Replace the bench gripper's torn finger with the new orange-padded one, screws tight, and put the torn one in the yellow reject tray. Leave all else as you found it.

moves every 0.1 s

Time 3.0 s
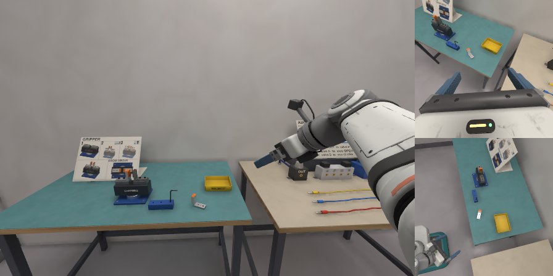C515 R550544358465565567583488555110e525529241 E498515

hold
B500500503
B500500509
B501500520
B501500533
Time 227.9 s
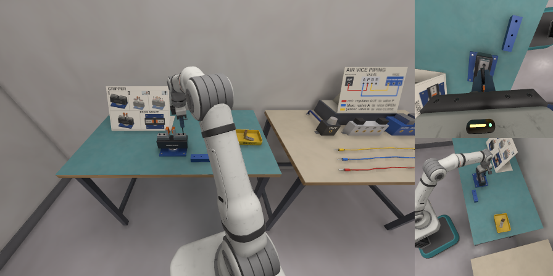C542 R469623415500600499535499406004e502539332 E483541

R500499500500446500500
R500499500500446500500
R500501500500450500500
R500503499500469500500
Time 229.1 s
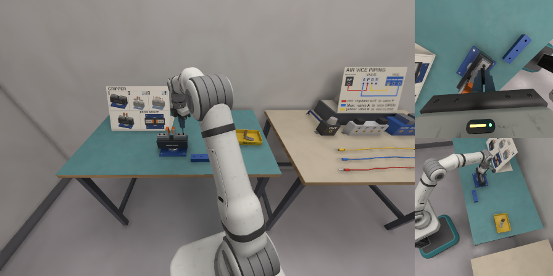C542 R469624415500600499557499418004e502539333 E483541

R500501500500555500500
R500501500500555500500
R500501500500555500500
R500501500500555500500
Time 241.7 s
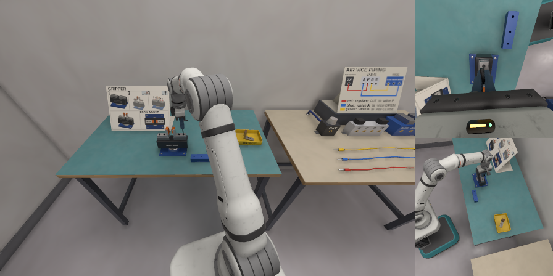C542 R469625415500600499513499401005e502539333 E483541

hold
hold
R500501500501511501500
R500501500501519501500
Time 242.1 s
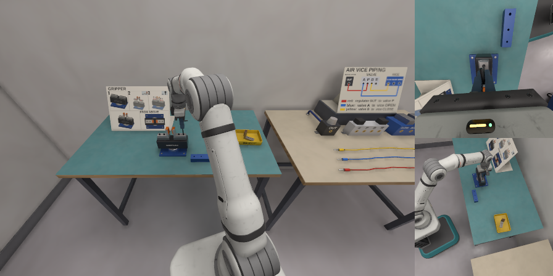C542 R469625415500600499503499400005e502539333 E483541

R500501500500515500500
hold
hold
R500501500501491501500
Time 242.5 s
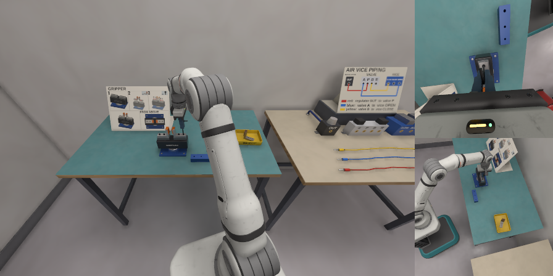C542 R469625415500600498496498400005e502539333 E483541

R500501500501483501500
R500501500500487500500
hold
hold
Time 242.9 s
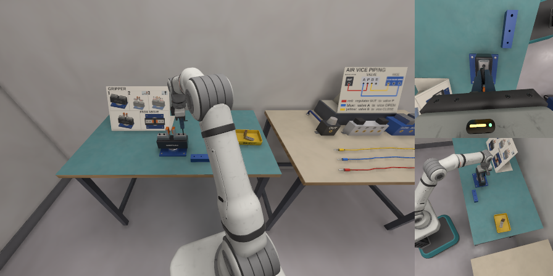C542 R469625415500600499511499401004e502539333 E483541

hold
R500498500
R502494499
R512492493
R524493485501502500500
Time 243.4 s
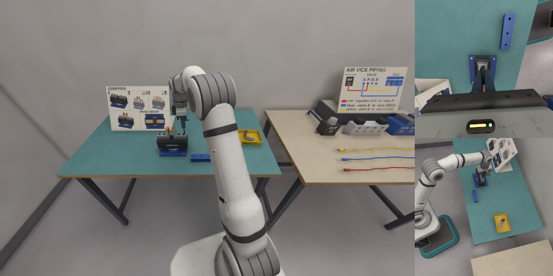C542 R472623413500600499511499401004e503538331 E483541

R533502480501504500500
R536512478500504500500
R537517478499504500500
R537517477499504500500
